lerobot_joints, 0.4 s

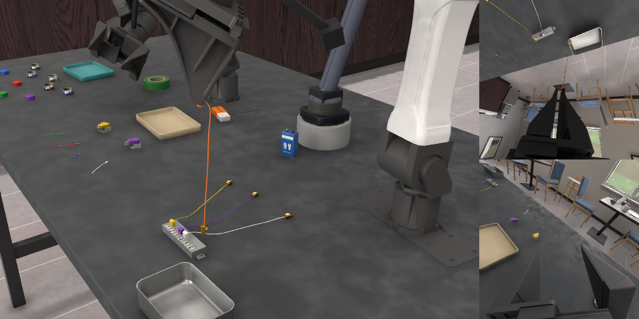R joints -59 9 134 59 21 36, 300 -369 119, 73 60 -33, 67 -55 50, 75. L joints 0 -5 84 73 76 -24, 365 274 238, 45 -24 -86, 47 88 -1, 7. Camera 575 760 417, -42 -80 -44, -88 47 -1
{"right_j1.pos": -58.6, "right_j2.pos": 8.6, "right_j3.pos": 133.7, "right_j4.pos": 58.6, "right_j5.pos": 20.8, "right_j6.pos": 35.8, "right_grip.pos": 100, "left_j1.pos": 0.4, "left_j2.pos": -4.7, "left_j3.pos": 84.1, "left_j4.pos": 72.9, "left_j5.pos": 76.1, "left_j6.pos": -23.8, "left_grip.pos": 9}

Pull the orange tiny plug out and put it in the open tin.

{"right_j1.pos": -58.6, "right_j2.pos": 8.6, "right_j3.pos": 133.7, "right_j4.pos": 58.6, "right_j5.pos": 20.8, "right_j6.pos": 35.8, "right_grip.pos": 100, "left_j1.pos": -2.9, "left_j2.pos": 7.9, "left_j3.pos": 75.2, "left_j4.pos": 72.9, "left_j5.pos": 69.7, "left_j6.pos": -36.1, "left_grip.pos": 0}
